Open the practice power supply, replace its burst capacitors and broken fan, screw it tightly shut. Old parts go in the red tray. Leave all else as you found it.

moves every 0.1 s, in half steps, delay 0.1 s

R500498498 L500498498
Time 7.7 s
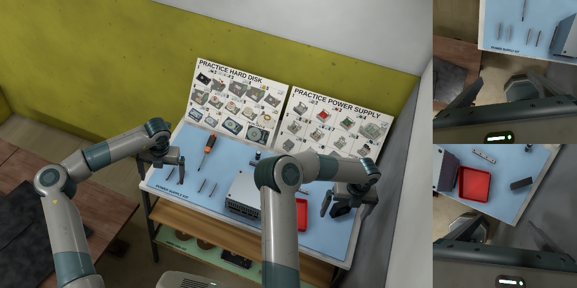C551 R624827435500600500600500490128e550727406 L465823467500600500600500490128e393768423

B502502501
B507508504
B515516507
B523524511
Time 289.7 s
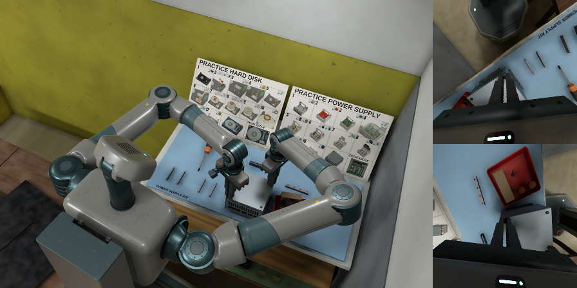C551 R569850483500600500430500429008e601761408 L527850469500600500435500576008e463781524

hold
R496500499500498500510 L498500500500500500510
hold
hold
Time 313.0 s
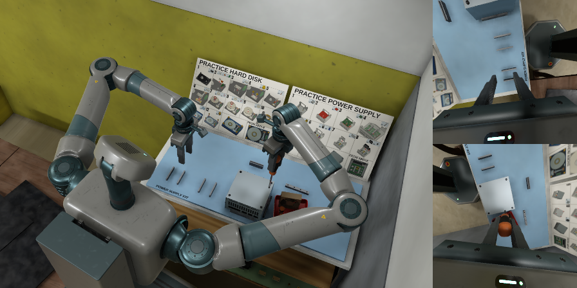C551 R566811476500600500560500580028e603763403 L484837504500600500456500410047e410769545

R509498522502428498500
R505498517502442498500
R502498512502456498500
R501498508500468500500
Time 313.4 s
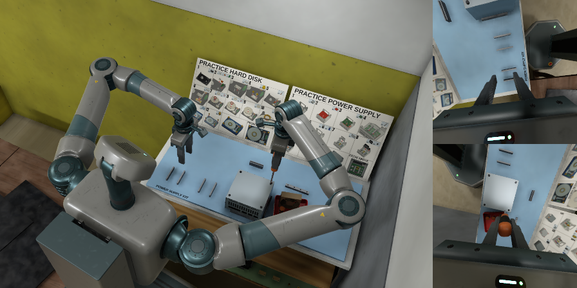C551 R568811480500600501525499597028e602765405 L484837504500600500456500410047e410769545

hold
hold
hold
hold
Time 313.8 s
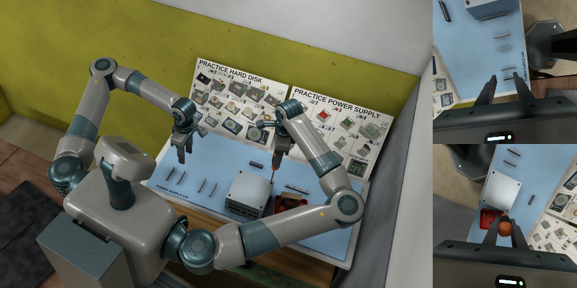C551 R568811480500600500514500599028e602765406 L484837504500600500456500410047e410769545

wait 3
R501502506
R504506515
R503510517498500500500
R504512515
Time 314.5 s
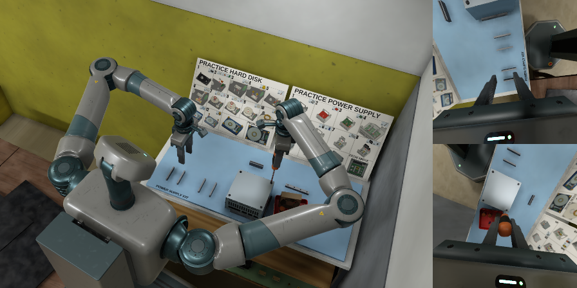C551 R569812482500600500514500599028e602766407 L484837504500600500456500410047e410769545

R501514508
R499514504
R498514500
R496514497
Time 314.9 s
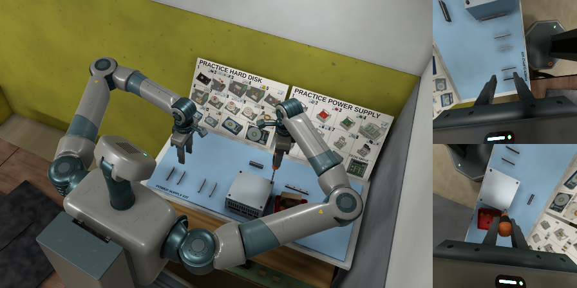C551 R569814483500600500514500599028e602767408 L484837504500600500456500410047e410769545

hold
R498514498
hold
hold
